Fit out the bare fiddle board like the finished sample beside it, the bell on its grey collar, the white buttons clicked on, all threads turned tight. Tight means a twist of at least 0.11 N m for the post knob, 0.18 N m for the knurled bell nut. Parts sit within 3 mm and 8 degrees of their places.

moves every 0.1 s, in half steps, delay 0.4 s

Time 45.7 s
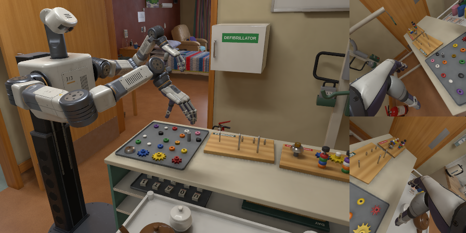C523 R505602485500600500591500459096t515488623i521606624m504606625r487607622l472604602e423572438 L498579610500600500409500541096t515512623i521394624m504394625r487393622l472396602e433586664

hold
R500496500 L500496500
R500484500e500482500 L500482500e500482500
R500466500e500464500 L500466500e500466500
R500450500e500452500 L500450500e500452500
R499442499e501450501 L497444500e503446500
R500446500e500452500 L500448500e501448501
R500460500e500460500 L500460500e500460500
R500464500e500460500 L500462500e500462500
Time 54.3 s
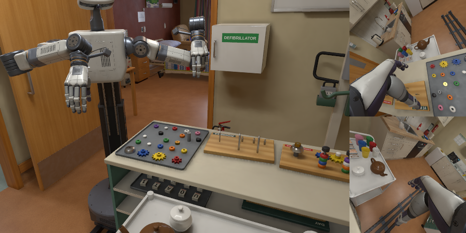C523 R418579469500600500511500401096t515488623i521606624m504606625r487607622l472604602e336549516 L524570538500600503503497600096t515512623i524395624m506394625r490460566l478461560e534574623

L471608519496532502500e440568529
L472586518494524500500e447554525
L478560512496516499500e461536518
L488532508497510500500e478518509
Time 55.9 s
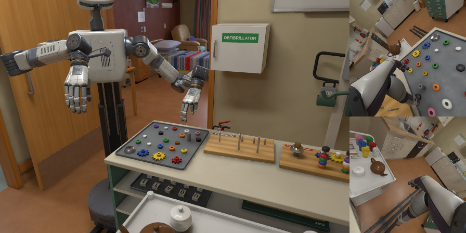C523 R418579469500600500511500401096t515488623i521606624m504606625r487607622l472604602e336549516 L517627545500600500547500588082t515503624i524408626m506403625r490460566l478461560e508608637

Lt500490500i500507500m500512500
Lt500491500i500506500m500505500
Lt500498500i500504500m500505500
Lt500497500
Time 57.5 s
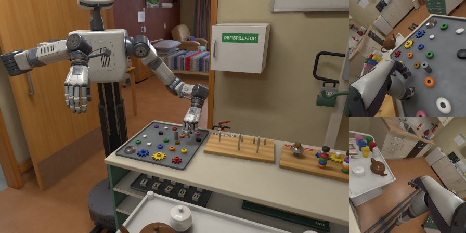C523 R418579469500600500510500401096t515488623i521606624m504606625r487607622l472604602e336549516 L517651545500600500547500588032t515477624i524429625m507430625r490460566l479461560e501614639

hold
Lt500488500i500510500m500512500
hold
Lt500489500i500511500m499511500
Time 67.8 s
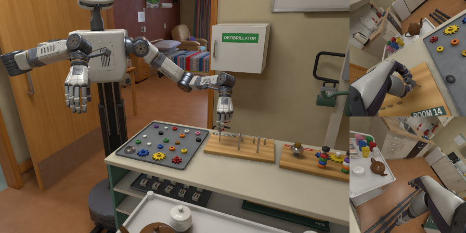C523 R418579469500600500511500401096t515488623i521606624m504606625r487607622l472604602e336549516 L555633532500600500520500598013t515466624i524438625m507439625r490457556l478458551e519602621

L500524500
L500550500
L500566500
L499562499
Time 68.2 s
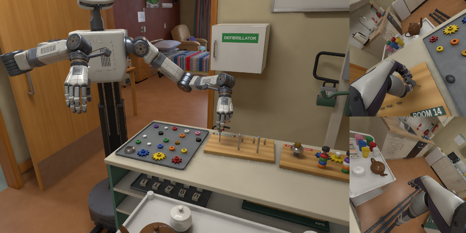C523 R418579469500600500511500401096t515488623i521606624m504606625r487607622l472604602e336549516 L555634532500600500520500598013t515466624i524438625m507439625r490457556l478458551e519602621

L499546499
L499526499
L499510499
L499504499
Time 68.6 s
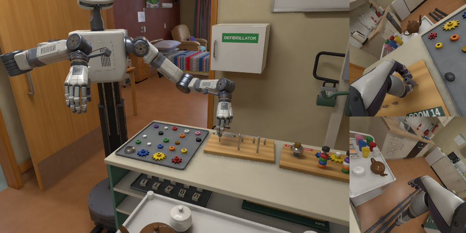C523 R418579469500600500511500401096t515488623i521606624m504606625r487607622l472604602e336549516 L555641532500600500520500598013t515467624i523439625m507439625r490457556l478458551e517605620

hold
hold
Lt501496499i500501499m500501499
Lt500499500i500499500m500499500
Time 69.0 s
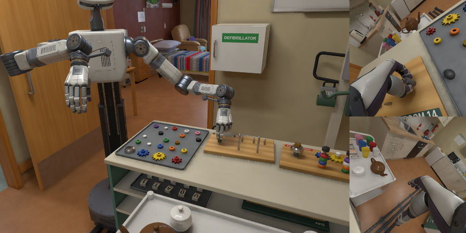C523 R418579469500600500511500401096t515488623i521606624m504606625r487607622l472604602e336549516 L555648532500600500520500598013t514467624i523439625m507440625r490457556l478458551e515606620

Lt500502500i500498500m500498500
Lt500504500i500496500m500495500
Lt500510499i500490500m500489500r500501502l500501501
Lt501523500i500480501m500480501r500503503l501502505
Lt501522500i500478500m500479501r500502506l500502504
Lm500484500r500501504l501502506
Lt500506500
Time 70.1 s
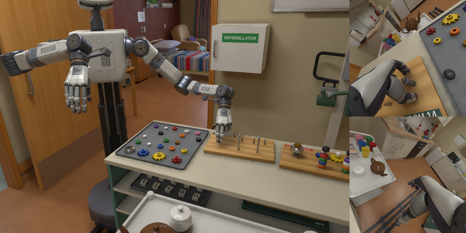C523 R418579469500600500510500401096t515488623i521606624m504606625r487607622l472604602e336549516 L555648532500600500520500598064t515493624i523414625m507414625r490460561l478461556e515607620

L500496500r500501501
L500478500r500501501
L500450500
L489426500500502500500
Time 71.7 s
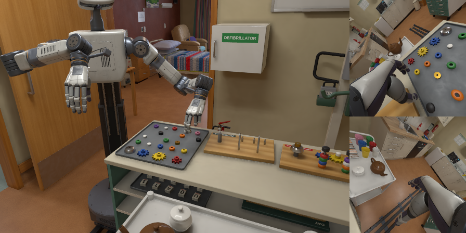C523 R418579469500600500510500401096t515488623i521606624m504606625r487607622l472604602e336549516 L517633528501600500551500586066t515494624i523413625m507412625r490460566l478461560e513608623

L386508490499528501500e476522464
L385508489500530503500e476522458
L385508489500530500500e473520453
L385508489500530500500e468522449
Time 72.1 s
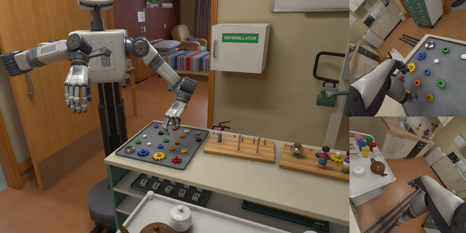C523 R418579469500600500510500401096t515488623i521606624m504606625r487607622l472604602e336549516 L493635526501600500568499573066t515494624i523413625m507412625r490460566l478461560e511611619

L385508489500530500500
L388512489500530503500
L392520490500530503500
L415534492500522500500
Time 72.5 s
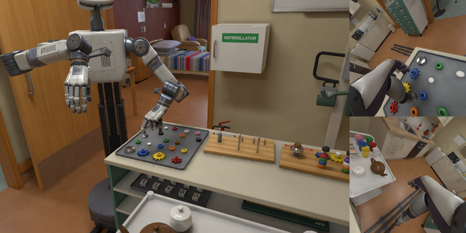C523 R418579469500600500510500401096t515488623i521606624m504606625r487607622l472604602e336549516 L470637524501600500582499558066t515494624i523413625m507412625r490460566l478461560e506615611

L452548496500512500500
L483544498
L496528502
hold
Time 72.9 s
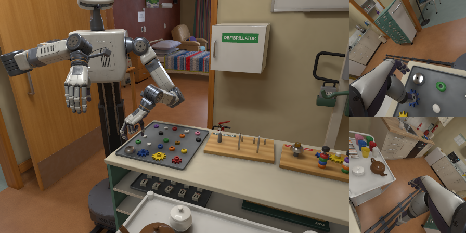C523 R418579469500600500510500401096t515488623i521606624m504606625r487607622l472604602e336549516 L447640521500600500592500539066t515494624i523413625m507412625r490460566l478461560e499619600

hold
hold
L497514500
L496530502e486510512
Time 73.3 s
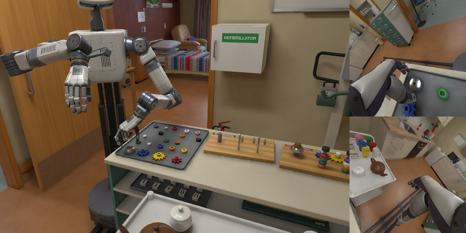C523 R418579469500600500511500401096t515488623i521606624m504606625r487607622l472604602e336549516 L443647521500600500593500536066t515494624i523413625m507412625r490460566l478461560e495621599

L496540502
L499540499
L500532500
L500526500
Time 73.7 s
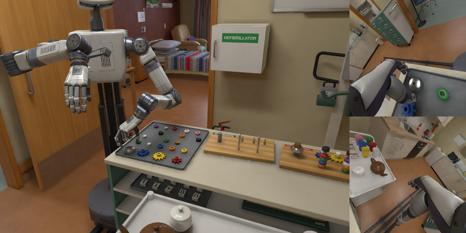C523 R418579469500600500510500401096t515488623i521606624m504606625r487607622l472604602e336549516 L443649521500600500593500536066t515494624i523413625m507412625r490460566l478461560e495621599

L500516500
L500508500
hold
hold
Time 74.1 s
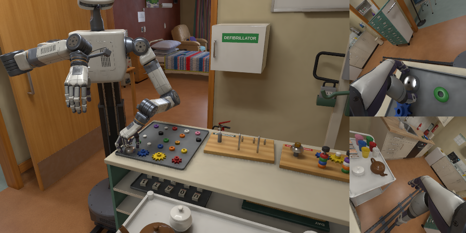C523 R418579469500600500510500401096t515488623i521606624m504606625r487607622l472604602e336549516 L442656521500600500593500536066t515494624i523413625m507412625r490460566l478461560e493623602

Lt500495500i500506501m500505501
Li500506500
hold
Lt500496500i500505500m500505500
Lt500496500i500505500m500505500
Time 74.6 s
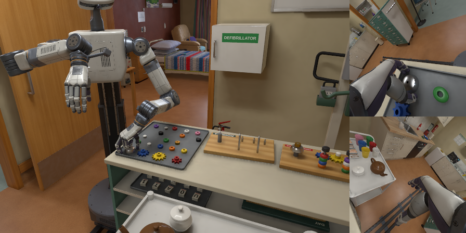C523 R418579469500600500511500401096t515488623i521606624m504606625r487607622l472604602e336549516 L442657521500600500593500537066t515494624i523413625m507413625r490460566l478461560e492623602

Li500505500m500505500
Lt500496500i500505500m500505500
Lt501500500i501500500m500505500
Li500499500m500505500
Li500499500m500505500
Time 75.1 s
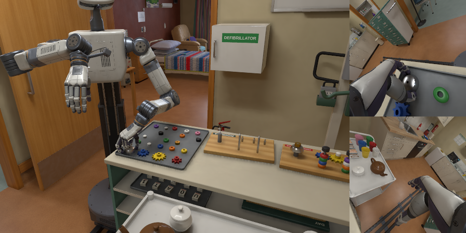C523 R418579469500600500511500401096t515488623i521606624m504606625r487607622l472604602e336549516 L442657521500600500593500537055t515489624i523421625m507418625r490460566l478461560e492623602

Lm500505500
Lt500496500i500502500m500501500
Lt500491499i500504499m500502499r500499498l501500498
Lt500487499i499505499m500503499r500500497
L504488501t500489499m500504499l501500497
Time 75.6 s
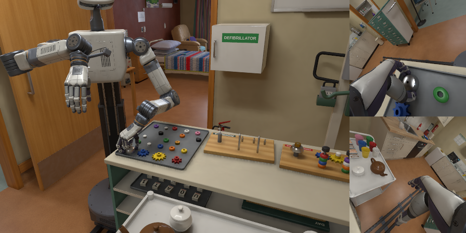C523 R418579469500600500510500401096t515488623i521606624m504606625r487607622l472604602e336549516 L442657521500600500593500536052t515489624i524422625m507423625r490460566l478461560e492623602

L508458500t500489499i499505500m500506499r500500497l501500497
L531442502500492500500r500500497
L565448506500478500500r500500497l501500497
L595464509500468500500e539482547
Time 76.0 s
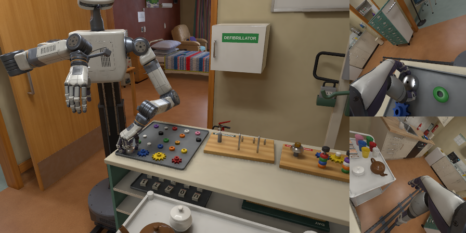C523 R418579469500600500511500401096t515488623i521606624m504606625r487607622l472604602e336549516 L442657521500600500593500537049t515488624i524424625m507423625r490460564l479461558e492623602

L608476510500466500500r500500497l500500498e536482552
L611482510500466500500
L609484509500466500500
L609484509500466500500i500505499r499499498l500499499
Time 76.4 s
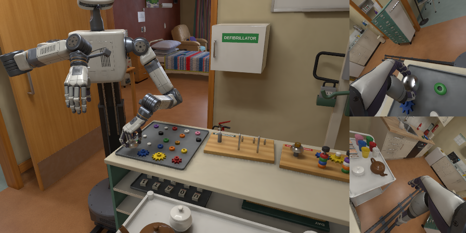C523 R417580469500600500510500401096t515488623i521606624m504606625r487607622l472604602e336549516 L449648522500600500590500543048t515487624i523424625m507423625r490460561l480461555e497621603

L611482510500466500500e523480540
L611482510501466499500e517482535
L611482510501466499500r500498499l500499499
L609484509501466499500
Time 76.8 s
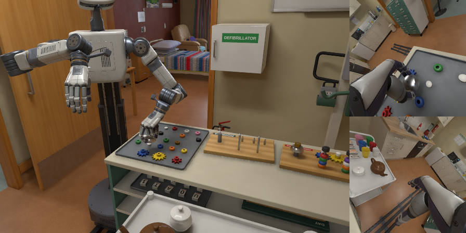C523 R418579469500600500511500401096t515488623i521606624m504606625r487607622l472604602e336549516 L471644524500600500578500563048t515487624i523424625m507423625r491460558l479461553e504617614

L609484509500466500500
L609482509499468499500
L611482510500468500500
L611484510501466499500e510490504
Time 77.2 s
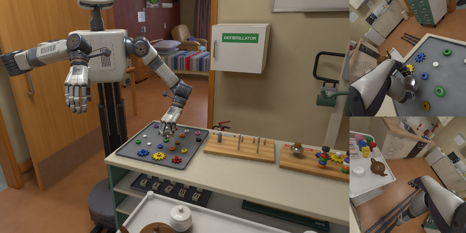C523 R418579469500600500511500401096t515488623i521606624m504606625r487607622l472604602e336549516 L494640526500600500560500580048t515487624i524424625m507423625r490459557l478460552e509612622

L609484509501466499500
L609482509501466499500
L609482509501466499500
L606486509499466499500
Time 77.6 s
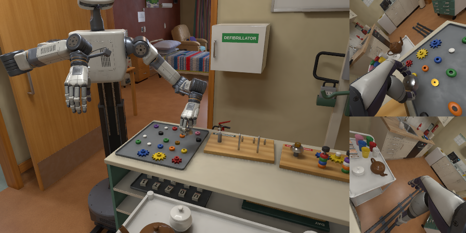C523 R418579469500600500511500401096t515488623i521606624m504606625r487607622l472604602e336549516 L516637528499600500540501592048t515487624i524424625m507423625r490458556l478459552e512609625

L601496509499468499500
L578514507500474500500
L545536504501486499500
L516542501
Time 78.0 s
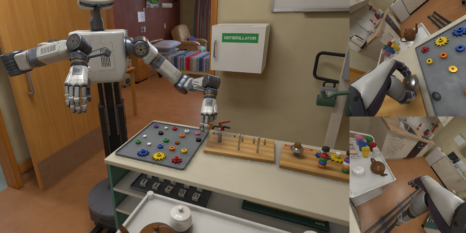C523 R418579469500600500511500401096t515488623i521606624m504606625r487607622l472604602e336549516 L538633530499600500517500599048t515487624i524424625m507423625r490458556l478459551e515606625

L503528500
L500510500
hold
hold
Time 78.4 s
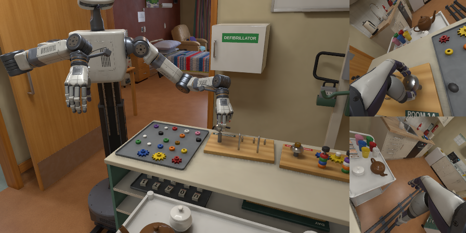C523 R418579469500600500510500401096t515488623i521606624m504606625r487607622l472604602e336549516 L555636531499600500499500600048t515487624i524424625m507423625r490458556l478459551e516605623

hold
L497504500
L496506502
L496508502
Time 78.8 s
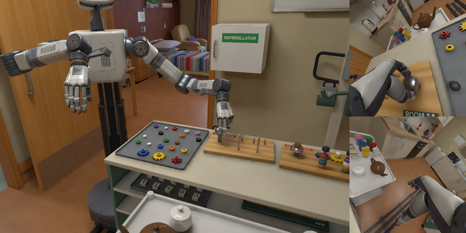C523 R418579469500600500510500401096t515488623i521606624m504606625r487607622l472604602e336549516 L555640531500600500499500600048t515487624i524424625m507423625r490458556l478459551e515606623

L499506501
L500508500
L500508500
L500506500
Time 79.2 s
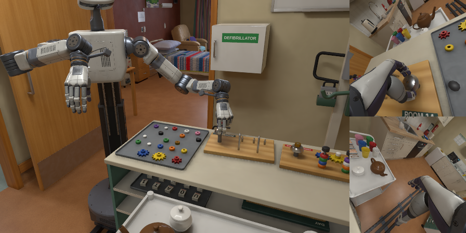C523 R418579469500600500511500401096t515488623i521606624m504606625r487607622l472604602e336549516 L555640531500600500499500600048t515487624i524424625m507423625r490458556l478459551e515606623

L500504500
hold
hold
hold
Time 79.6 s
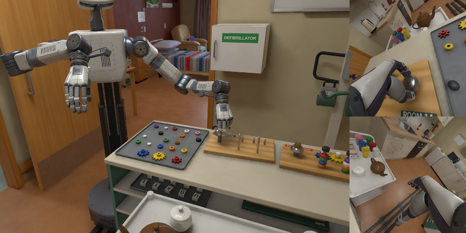C523 R418579469500600500511500401096t515488623i521606624m504606625r487607622l472604602e336549516 L555642531500600500499500600048t515487624i524424625m507423625r490458556l478459551e515607623

L500506500
L500514500
L500516500
L500510500
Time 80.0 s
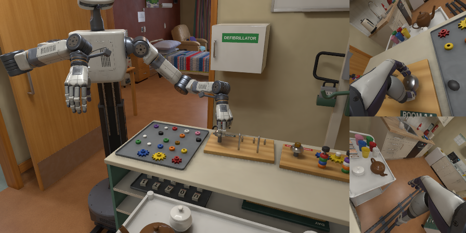C523 R418579469500600500511500401096t515488623i521606624m504606625r487607622l472604602e336549516 L555642531500600500499500600048t515487624i524424625m507423625r490458556l478459551e514607623

hold
hold
L500502500t501492499i500504499m500504499l500499499
Lt500497500i500501500m500501500l500499500
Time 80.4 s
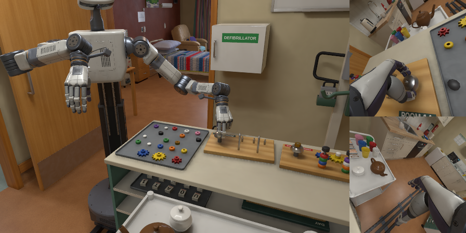C523 R418579469500600500510500401096t515488623i521606624m504606625r487607622l472604602e336549516 L555645531500600500499500600048t515487624i524424625m507423625r490458556l478459551e514607623

Lt500501500i500499500m500499500l500501500
Lt500503500i500497500m500497500l500501501
Lt500505500i500495500m500495500
L500500500t500506500i500491500m500492500r500500503l500500503
Lt500502500i500493500m500494500r500501504l501501503
Lr500500505l501502504
Lt500498500r500501504l501501505
L500498500r500500504
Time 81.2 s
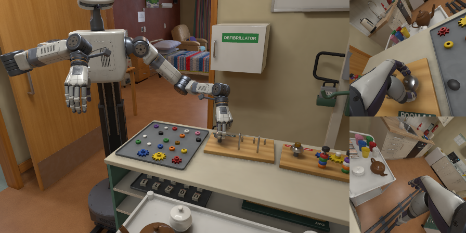C523 R418579469500600500511500401096t515488623i521606624m504606625r487607622l472604602e336549516 L555645531500600500499500600054t515490624i524421625m507420625r490458556l478459552e514608623

L500492500r500500502
L500466500r500500502l500500502
L496442499500502500500
L472432495500508500500
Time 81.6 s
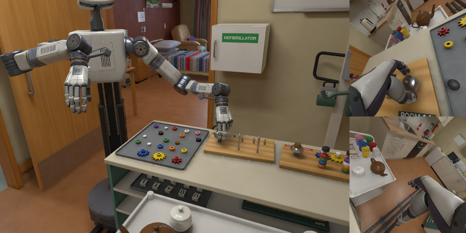C523 R418579469500600500510500401096t515488623i521606624m504606625r487607622l472604602e336549516 L555645531500600500499500600063t515493624i524415625m507415625r490458561l478461556e514608623

L443446491500516500500r500501501
L416470485500524500500
L400496481500528500500r500501501
L393510480500528500500
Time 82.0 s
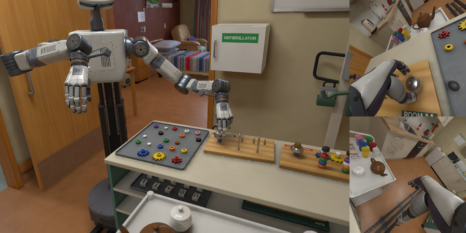C523 R418579469500600500511500401096t515488623i521606624m504606625r487607622l472604602e336549516 L554639531500600500500500600062t515492624i524415625m507415625r490459564l478461559e515606623

L393512480500528500500
L393512480500530503500e484518488
L393510480500530503500
L394510478499530501500
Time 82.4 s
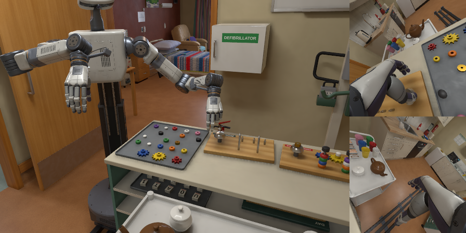C523 R418579469500600500510500401096t515488623i521606624m504606625r487607622l472604602e336549516 L539632528500600500514500599062t515492624i524415625m507415625r490460565l478461560e515606624

L394510478500530500500
L393510480500530500500
L392512481500528500500
L393512480499528501500e479522464
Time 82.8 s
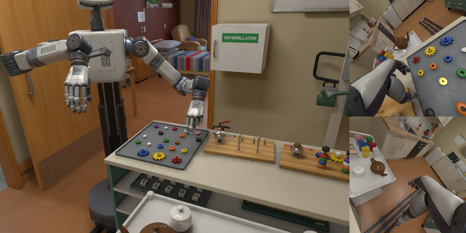C523 R418579469500600500510500401096t515488623i521606624m504606625r487607622l472604602e336549516 L517634524500600500534500594062t515492624i524414625m507415625r490460566l478461560e512609622

L393510480500530503500e476522456
L393508480500530503500e476520453
L393512480500530500500e473520450
L400520481500528500500e469520454
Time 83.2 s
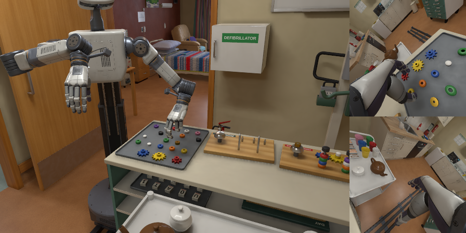C523 R418579469500600500510500401096t515488623i521606624m504606625r487607622l472604602e336549516 L495637520501600500553499585062t515492624i524414625m507415625r490460566l478461560e511611617

L410530485500526500500e466520460
L442542489500516500500
L472548495499506501500
L496536499
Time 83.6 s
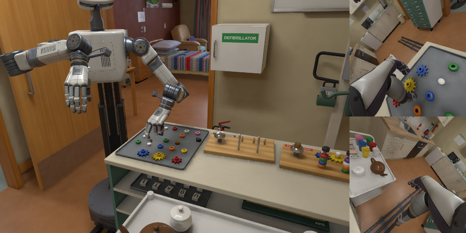C523 R418579469500600500510500401096t515488623i521606624m504606625r487607622l472604602e336549516 L473639516500600500570500572062t515492624i524414625m507415625r490460566l478461560e505616607

L499518501
hold
hold
hold
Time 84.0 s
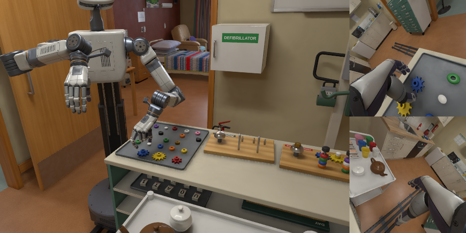C523 R417580469500600500510500401096t515488623i521606624m504606625r487607622l472604602e336549516 L460647513501600500578500563062t515492624i524414625m507415625r490460566l478461560e500619602

L501502501t500488500i500513500m499512500
L501506501
L501508501t500488500i499511500m500511500
L500506500t500497500i499501500m500501500l501500499
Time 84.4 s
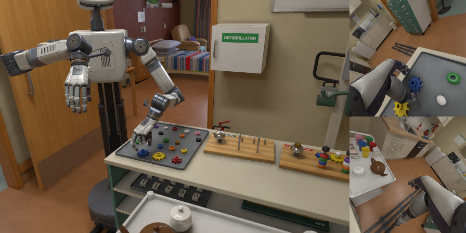C523 R418579469500600500511500401096t515488623i521606624m504606625r487607622l472604602e336549516 L460649514500600500578500563062t515492624i524414625m507415625r490460566l478461560e499619603

Lt500499500i500502500m500502500l501500500
L500502500t500499500i500502500m500502500
L500506500t501494499i500505500m500505499r500500498l500500498
L500512500t500498500i500501500m500501500r499500500l499500500
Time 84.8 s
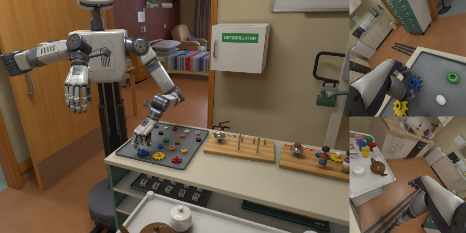C523 R418579469500600500511500401096t515488623i521606624m504606625r487607622l472604602e336549516 L460650514500600500578500563039t515481624i524427625m506426625r490460566l478461560e499620604

L500518500i500499500r500500501l500500501
L500520500t500502500l500500501
L500516500t500501500
L500510500
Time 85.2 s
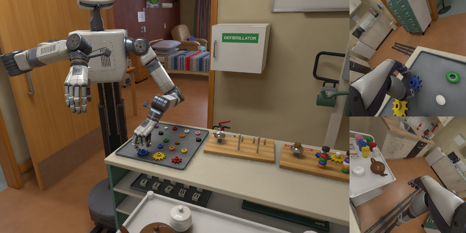C523 R418579469500600500510500401096t515488623i521606624m504606625r487607622l472604602e336549516 L460651514500600500578500563035t515478624i524429625m506429625r490460565l479461559e499620604

hold
hold
hold
Lt500489500i500511500m500512500
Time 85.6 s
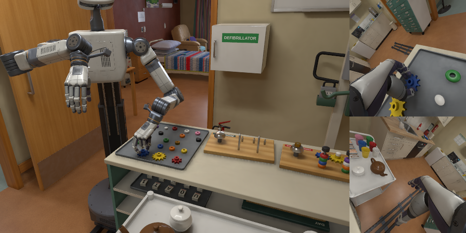C523 R418579469500600500510500401096t515488623i521606624m504606625r487607622l472604602e336549516 L460654514500600500578500563035t515478624i524428625m506428625r490460566l479461560e498620605

Li500512500
Lt500489500i500512500m500512500
Lt500497499i500502499m500501499r500500499
Lt500494498i499501499m500502498r500500497l500500498
Li499500499l501500497
